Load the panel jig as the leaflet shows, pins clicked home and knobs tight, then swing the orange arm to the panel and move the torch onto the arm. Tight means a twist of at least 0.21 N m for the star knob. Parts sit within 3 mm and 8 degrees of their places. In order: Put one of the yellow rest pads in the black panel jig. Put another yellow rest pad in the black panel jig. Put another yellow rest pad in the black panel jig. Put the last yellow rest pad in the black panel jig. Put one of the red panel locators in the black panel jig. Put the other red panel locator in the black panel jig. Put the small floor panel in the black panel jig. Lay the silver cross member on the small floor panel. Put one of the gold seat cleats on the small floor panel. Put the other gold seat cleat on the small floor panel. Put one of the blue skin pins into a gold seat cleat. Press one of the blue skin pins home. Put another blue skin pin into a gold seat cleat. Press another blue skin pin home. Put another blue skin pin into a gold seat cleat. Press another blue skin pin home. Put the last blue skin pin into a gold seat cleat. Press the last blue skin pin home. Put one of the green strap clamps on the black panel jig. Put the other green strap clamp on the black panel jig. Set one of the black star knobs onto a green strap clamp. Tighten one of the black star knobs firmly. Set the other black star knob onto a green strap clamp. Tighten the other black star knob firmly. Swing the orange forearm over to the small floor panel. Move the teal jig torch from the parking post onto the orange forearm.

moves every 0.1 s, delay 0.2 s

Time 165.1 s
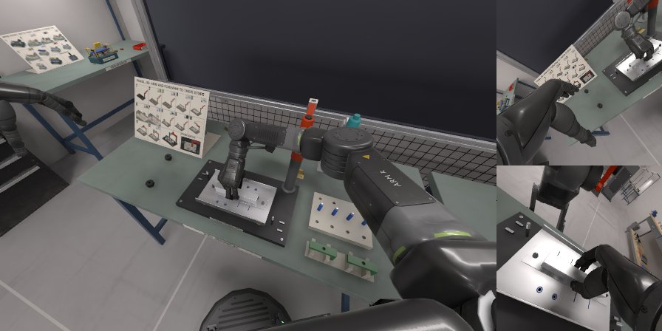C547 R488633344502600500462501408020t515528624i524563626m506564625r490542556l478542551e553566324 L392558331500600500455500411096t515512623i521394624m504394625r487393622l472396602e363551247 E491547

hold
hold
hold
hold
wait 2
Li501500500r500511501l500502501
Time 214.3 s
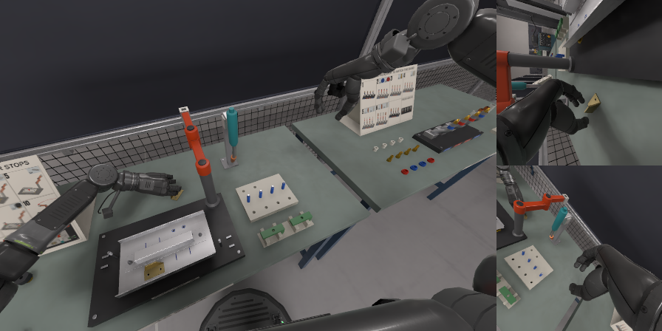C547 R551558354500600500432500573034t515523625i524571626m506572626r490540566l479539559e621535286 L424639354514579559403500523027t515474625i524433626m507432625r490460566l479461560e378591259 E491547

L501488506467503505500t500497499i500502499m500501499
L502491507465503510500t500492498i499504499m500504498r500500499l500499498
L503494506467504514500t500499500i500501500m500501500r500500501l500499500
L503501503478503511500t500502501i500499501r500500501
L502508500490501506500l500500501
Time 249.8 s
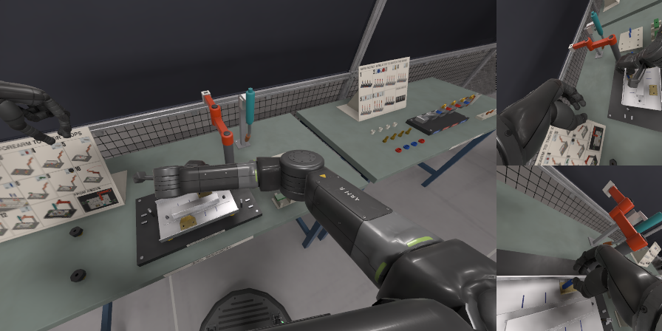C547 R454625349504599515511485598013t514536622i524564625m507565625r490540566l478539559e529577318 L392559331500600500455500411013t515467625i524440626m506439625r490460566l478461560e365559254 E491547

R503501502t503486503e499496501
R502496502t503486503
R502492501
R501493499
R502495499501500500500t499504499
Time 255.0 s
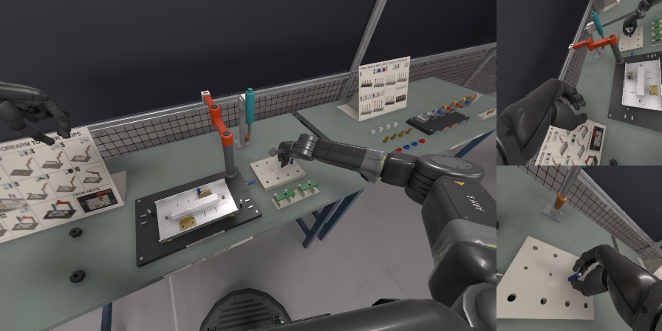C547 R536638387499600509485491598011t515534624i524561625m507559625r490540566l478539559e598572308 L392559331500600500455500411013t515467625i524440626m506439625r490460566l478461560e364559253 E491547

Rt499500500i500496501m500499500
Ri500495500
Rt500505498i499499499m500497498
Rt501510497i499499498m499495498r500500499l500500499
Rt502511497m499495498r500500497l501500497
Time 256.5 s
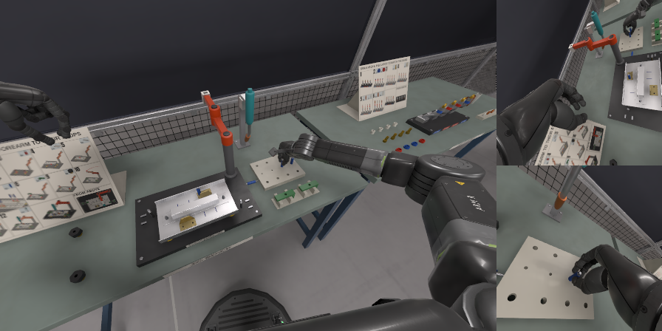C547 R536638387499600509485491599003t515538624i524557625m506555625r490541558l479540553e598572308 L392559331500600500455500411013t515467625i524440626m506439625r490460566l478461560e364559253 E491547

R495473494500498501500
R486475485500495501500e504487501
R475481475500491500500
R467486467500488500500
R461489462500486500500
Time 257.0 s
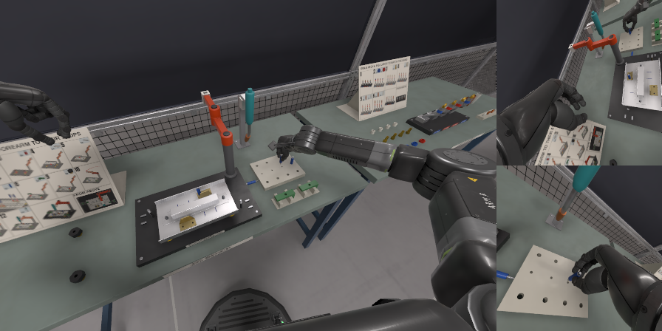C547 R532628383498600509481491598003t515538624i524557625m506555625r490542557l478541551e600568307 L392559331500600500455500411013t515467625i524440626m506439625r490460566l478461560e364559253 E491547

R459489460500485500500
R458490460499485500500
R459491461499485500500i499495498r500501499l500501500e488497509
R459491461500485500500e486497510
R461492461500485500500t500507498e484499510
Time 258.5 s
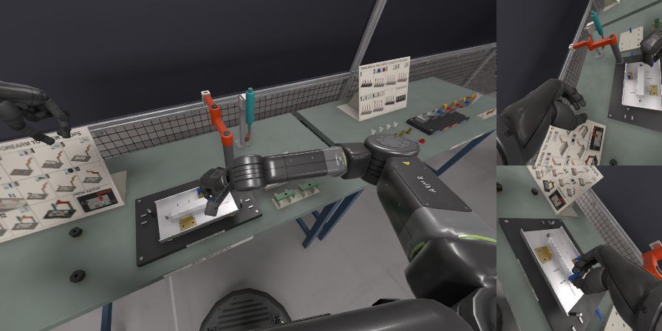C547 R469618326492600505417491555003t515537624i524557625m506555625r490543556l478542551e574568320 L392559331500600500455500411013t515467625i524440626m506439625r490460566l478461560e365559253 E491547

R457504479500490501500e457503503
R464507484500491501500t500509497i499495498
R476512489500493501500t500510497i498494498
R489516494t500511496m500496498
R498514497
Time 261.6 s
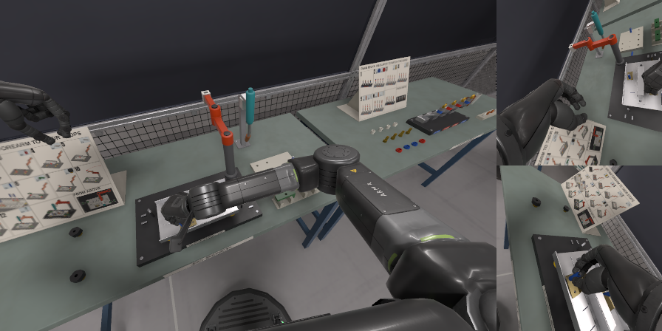C547 R446630314492599507407490536003t514538624i523556625m506554625r490543556l478542551e550577321 L392559331500600500455500411013t515467625i524440626m506439625r490460566l478461560e365559253 E491547

Rt500505498i499497499m500498499
Rt500499500i500499500m500499500
Ri500501500m500501500
Rt500499500i500502500m500502500
Rt500498500i500503500m500503500
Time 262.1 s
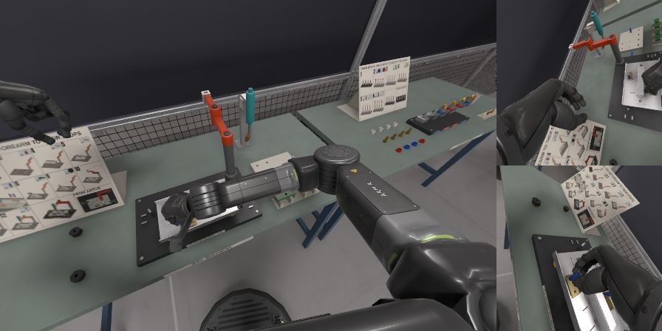C547 R446630314492599507407489536004t514537624i523557625m506554625r490543556l478542551e550577321 L392559331500600500455500411013t515467625i524440626m506439625r490460566l478461560e365559253 E491547

Rt500497500i500503500m500504500
Rt500494500i500507500m500510501r500499502l501498502
Rm500511501r500498506l500499503
Rt501497500i500503500m501510500l500498505
Rm501503500r500499503l500499503
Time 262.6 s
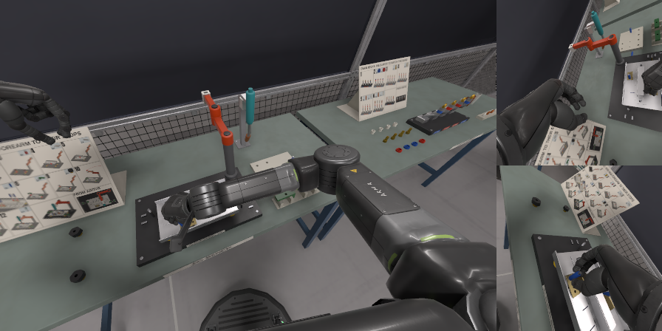C547 R446630314492599507407490536012t514533625i524561625m506559625r490542557l478541552e550577321 L392559331500600500455500411013t515467625i524440626m506439625r490460566l478461560e365559253 E491547

R501496499m500498500r500500502l500500502
R501491499r500500502l501500502
R501485499
R501480499m500499500r500500502
R497482501r500500502l500500502
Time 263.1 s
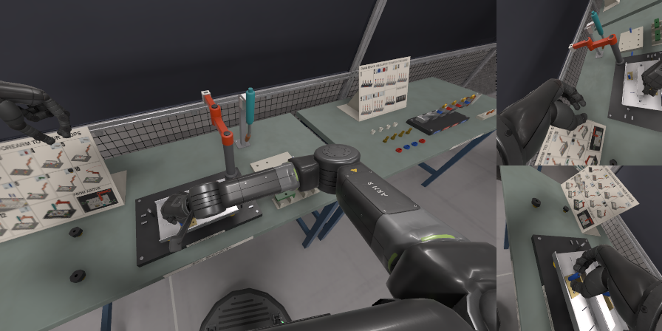C547 R446629314491599507407489536020t515530624i524564625m506565625r490541563l478540557e550576321 L392559331500600500455500411013t515467625i524440626m506439625r490460566l478461560e365559253 E491547

R488489505
R486496506
hold
R499499500
hold
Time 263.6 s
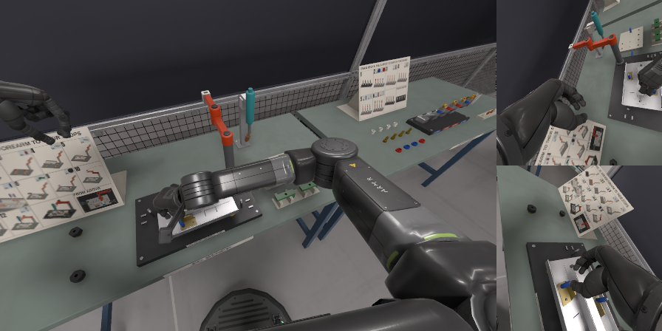C547 R442623316492599507407490536020t515530625i524564625m506564625r490541566l479540559e546572322 L392559331500600500455500411013t515467625i524440626m506439625r490460566l478461560e365559253 E491547

R502499499500500501500
R501499499
hold
hold
hold
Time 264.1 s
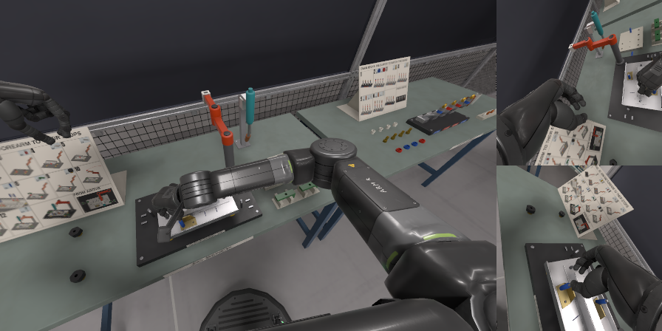C547 R442623316491599507407489536020t515530625i524564625m506564625r490541566l479540559e546573322 L392559331500600500455500411013t515467625i524440626m506439625r490460566l478461560e365559253 E491547

R502501499
R503503499
R503505499
R502505499
R502506499
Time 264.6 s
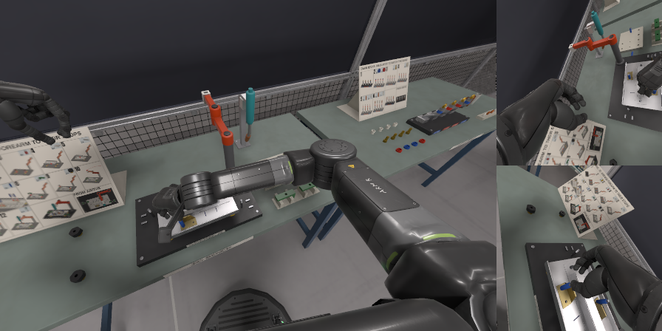C547 R442624316491599507407489536020t515530625i524564625m506564625r490541566l479540559e547573322 L392559331500600500455500410013t515467625i524440626m506439625r490460566l478461560e365559253 E491547

R502508499t500499500
R503510499
R503511500t501495501
R502511500
Rt502494502
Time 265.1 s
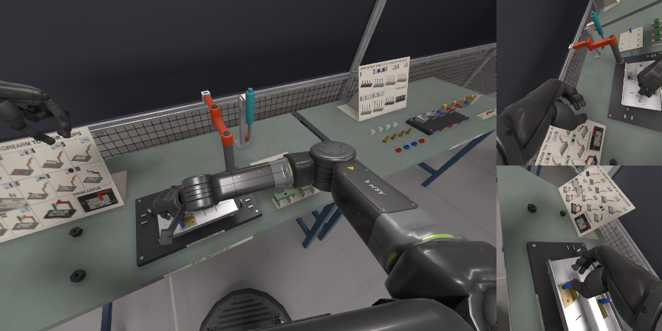C547 R442625316491599507407489536016t514533623i524564625m506564625r490541566l479540559e546574322 L392559331500600500455500411013t515467625i524440626m506439625r490460566l478461560e365559254 E491547

Rt502493502
R502510501t502492503
R502506501t503491503
R501502501t503491503e499497501
R501497501t503490503
R501493500t503492502
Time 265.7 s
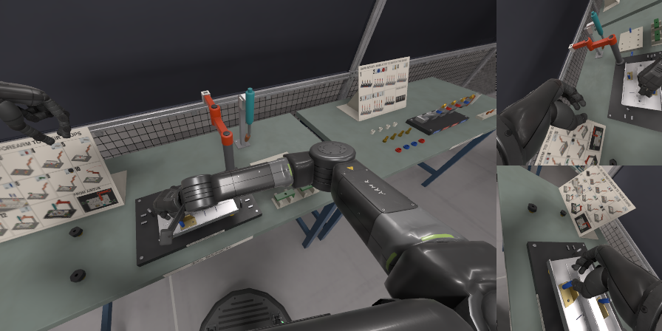C547 R442625316491599507407489536017t514533623i524564625m506564625r490541566l479540559e546574322 L392559331500600500455500410013t515467625i524440626m506439625r490460566l478461560e365559253 E491547

R501492499
Rt500501499
Rt498505499
Rt498506499
hold
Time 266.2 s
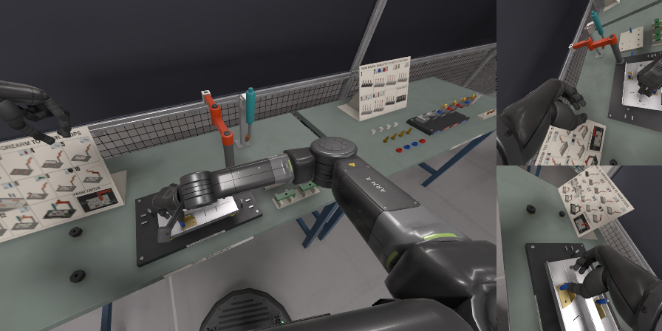C547 R442623316491599507407489536026t517524626i524564625m506564625r490541566l479540559e546572322 L392559331500600500455500411013t515467625i524440626m506439625r490460566l478461560e365559253 E491547

R501494500
R502484500
R508477504t500499499i500501500m500501500
R520476512
R532483522t500499500
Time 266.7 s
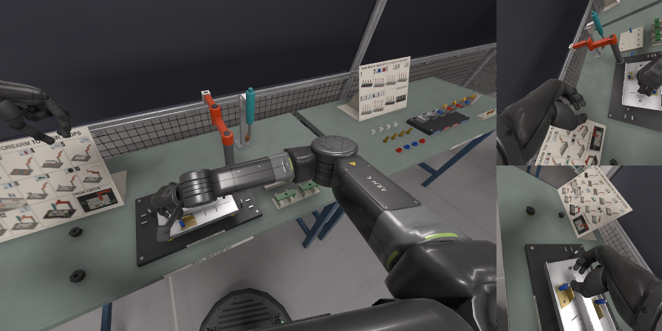C547 R442620316491599507407489536020t515529625i524564625m506564625r490541566l479540559e547570323 L392559331500600500455500411013t515467625i524440626m506439625r490460566l478461560e365559253 E491547

R541494528
R546502532499500500500e546491498
R547505533
R547505533
R547505532
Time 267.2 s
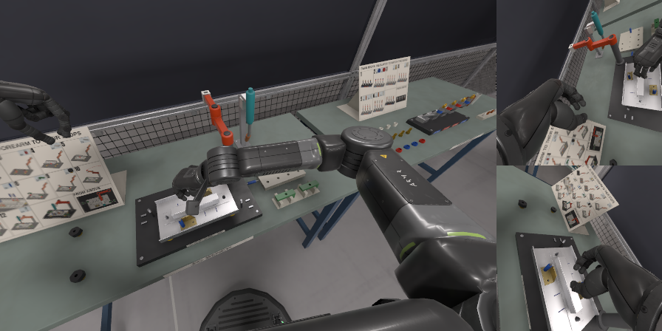C547 R458614327491599507407489536022t515528625i524565625m506565625r490541566l479540559e564565323 L392559331500600500455500411013t515467625i524440626m506439625r490460566l478461560e365559253 E491547

R547504532
R547504533499500499500
R547504532
R547504533e529493487
R547505533e526494487
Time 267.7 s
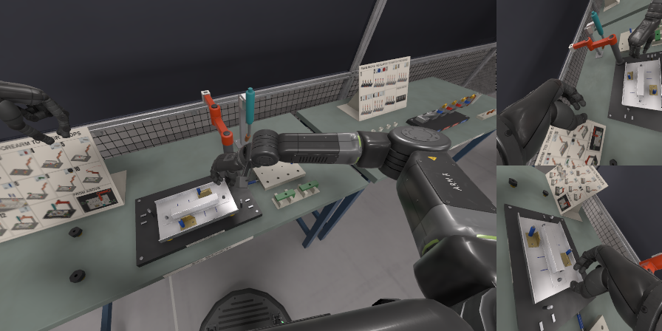C547 R481617344491599506407490536022t515528625i524565625m506565625r490541566l479540559e585562318 L392559331500600500455500410013t515467625i524440626m506439625r490460566l478461560e365559253 E491547

R546504533
R547505532
R547505532499500500500
R547505532
R547504532
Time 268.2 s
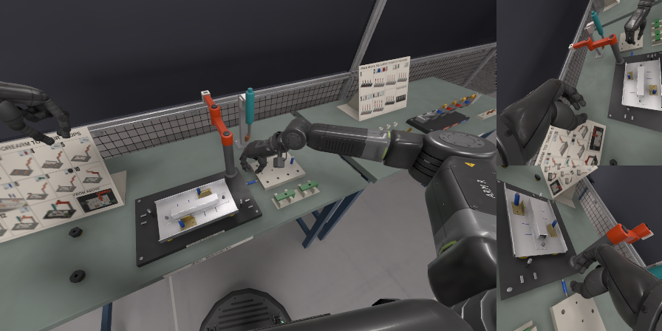C547 R504620361492600505407490537022t515528625i524565625m506565625r490541566l479540559e597561311 L392559331500600500455500410013t515467625i524440626m506439625r490460566l478461560e365559253 E491547

R547504533
R547505533e501505498
R545505531e496504503
R544504531
R540504527
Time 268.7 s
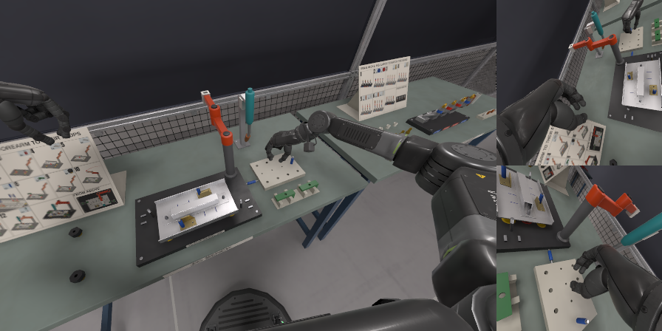C547 R528623378491600504408491537022t515528625i524565625m506565625r490541566l479540559e601565308 L392559331500600500455500410013t515467625i524440626m506439625r490460566l478461560e364559253 E491547

R535504524499500499500
R525507517
R514511509
R506511503501500500500
hold
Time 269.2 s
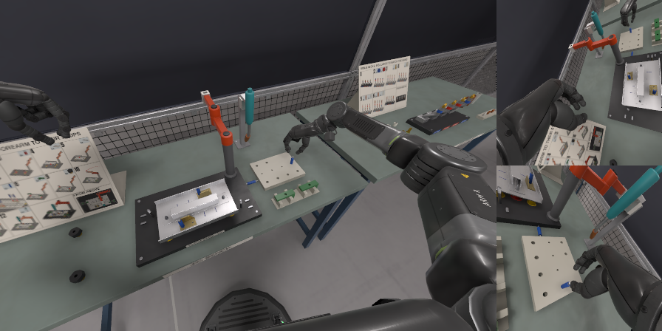C547 R547626391492600503407491537022t515528625i524565625m506565625r490541566l479540559e595567311 L392559331500600500455500410013t515467625i524440626m506439625r490460566l478461560e364559252 E491547

R501500499
hold
hold
hold
R499506499
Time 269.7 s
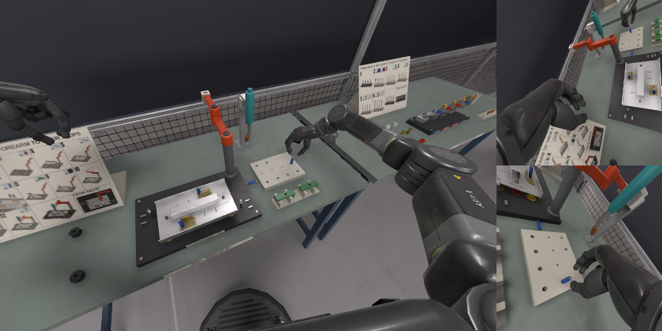C547 R548629392492600504407491537022t515528625i524565625m506565625r490541566l479540559e594569311 L392559331500600500455500410013t515467625i524440626m506439625r490460566l478461560e364559253 E491547

R499513498
R499517498
R500516499
R500514499
R501509499
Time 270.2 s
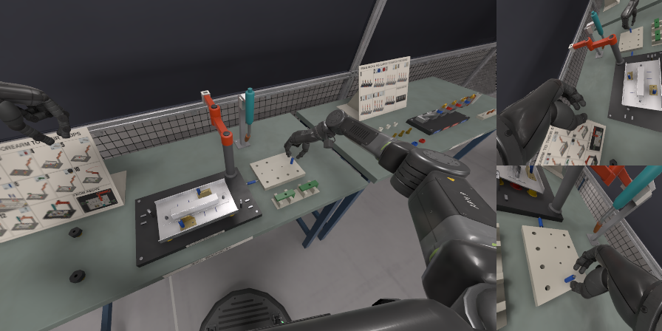C547 R548634392492600503407491537022t515528625i524565625m506565625r490541566l479540559e593571311 L392559331500600500455500410013t515467625i524440626m506439625r490460566l478461560e364559253 E491547

R501505498
hold
R500499499
Rt500504500i500498500m500497500
Rt500506500i500496500m500495500
Rt500506500m500495500
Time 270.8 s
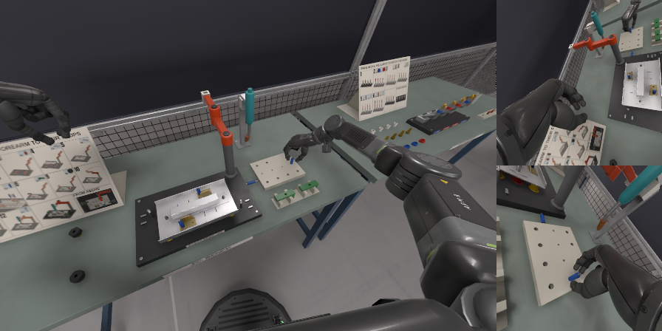C547 R548638392492600503407491537022t515528625i524565625m506565625r490541566l479540559e591574311 L392559331500600500455500411013t515467625i524440626m506439625r490460566l478461560e364559253 E491547

Rt500506500i500496500m500495500
Rt500505500i500496500m500495500
Rt500505500i500496500m500495500
Rt500505499i500496500m500494499
Rt500502499i500499500m500499499
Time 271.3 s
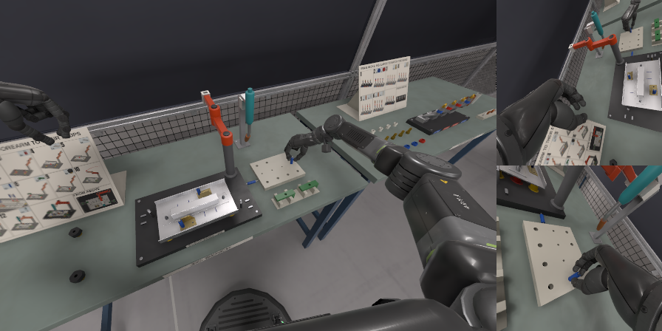C547 R548638392492600503407491537008t515536625i524560625m506558626r490541566l479540559e591574311 L392559331500600500455500410013t515467625i524440626m506439625r490460566l478461560e364559252 E491547

Rt500506498i499498499m500498499
Rt500511496i499497498m500497498r500500497l500500498
Rt501513496i499495498m500495498l501500497
Rm500494497r500500497
Rr500500497l501501498
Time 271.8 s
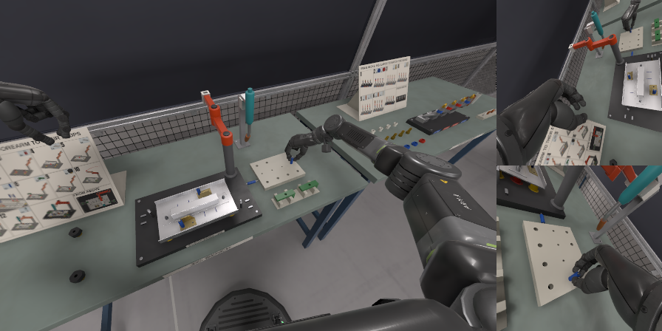C547 R548638392492600504407491537004t515538624i524558625m506556625r490541565l478540559e591574311 L392559331500600500455500410013t515467625i524440626m506439625r490460566l478461560e364559252 E491547

Rt501510496i499494498l500500498
Rr500500497l500500498
hold
R501497499r500500497l500501498
R501495499
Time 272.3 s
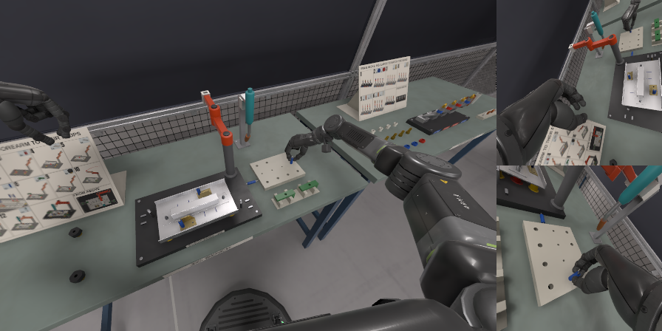C547 R548638392492600503407491537003t515539624i524558625m507556625r490540560l479540555e591574311 L392559331500600500455500411013t515467625i524440626m506439625r490460566l478461560e364559252 E491547

R500488499e504490501
R499479498m499495498r499501498l500501498e507486501
R493473491500501499500e515485495
R482475479500504500500e523487490
R471480468500506500500r500502499
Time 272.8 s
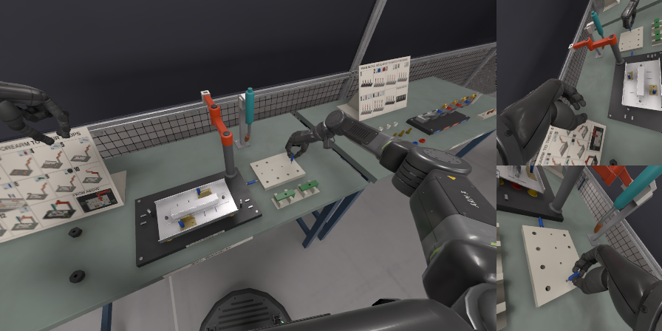C547 R548632392492600504407491537003t515539624i524558625m506556625r490541557l478541552e593571311 L392559331500600500455500411013t515467625i524440626m506439625r490460566l478461560e364559252 E491547

R465486460500506500500
R460487458500507501500
R459489459499508501500
R458488459499509501500
R458488459499510500500e500483503
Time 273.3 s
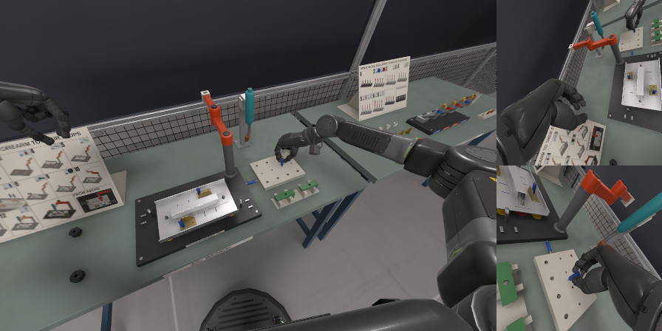C547 R531624375493600505412491546003t515539624i524558625m506555625r490543556l478542551e605564305 L392559331500600500455500411013t515467625i524440626m506439625r490460566l478461560e364559253 E491547

R457487460500511501500e495488506
R457488461500511501500
R457490463500510500500
R456491464500509500500
R454494465499510500500
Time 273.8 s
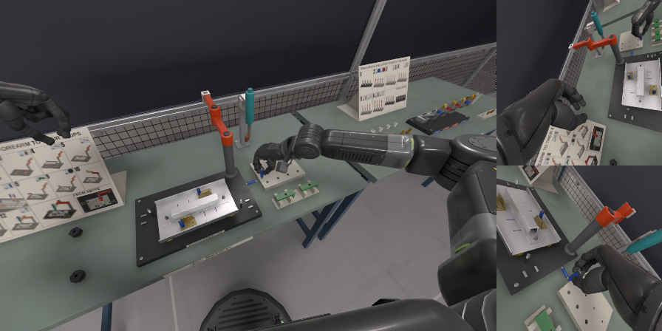C547 R509619355493600506421491561003t515539624i524558625m506555625r490543556l478542551e604558307 L392559331500600500455500411013t515467625i524440626m506439625r490460566l478461560e364559253 E491547

R453496465499513500500
R452499467500514500500e451515523
R452500468501514501500e444515521
R452502468500514501500e439515518
R452502468500513500500
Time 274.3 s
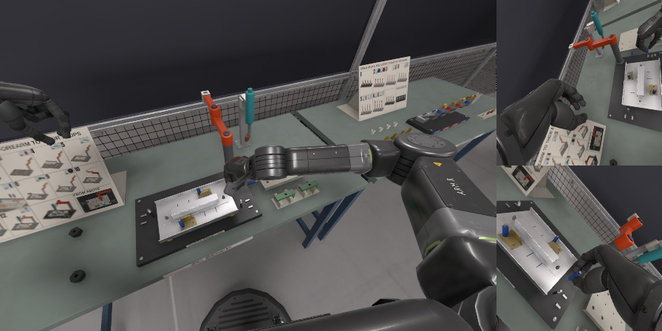C547 R485617338495600507435491576003t515539624i524558625m506555625r490543556l478542551e586565317 L392559331500600500455500411013t515467625i524440626m506439625r490460566l478461560e365559253 E491547

R453503469500512500500
R455503470500511500500
R460504473500510500500e439512496
R468507478501509500500e450509494
R479512485501506500500
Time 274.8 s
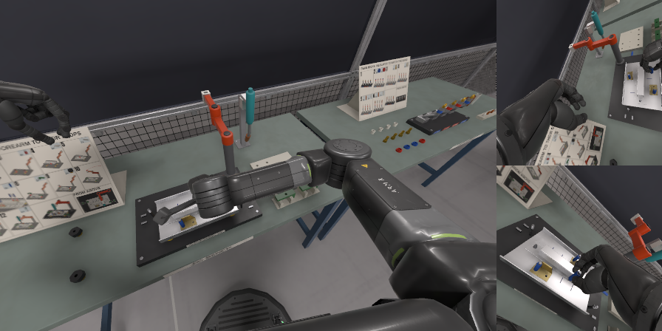C547 R461618323496600507453491588003t515539624i524558625m506555625r490543556l478542551e554573322 L392559331500600500455500410013t515467625i524440626m506439625r490460566l478461560e365559253 E491547

R490517491
R498514497t501508497m500497498
R501507499500500500500t501507499i499495499m500497499
hold
Rt501507498
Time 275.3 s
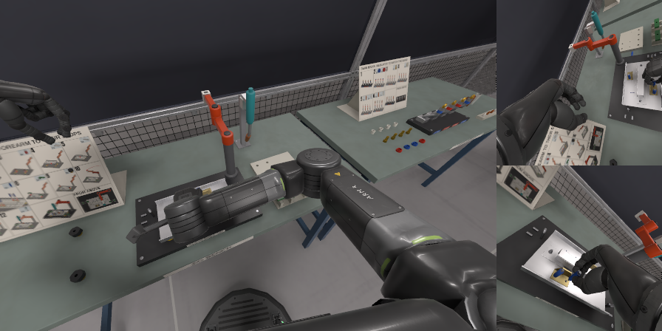C547 R453625318497600508460491591003t515539624i524558625m506555625r490543556l478542551e540578320 L392559331500600500455500411013t515467625i524440626m506439625r490460566l478461560e365559253 E491547

R501499499t501508497
hold
hold
hold
R502500498500500502500
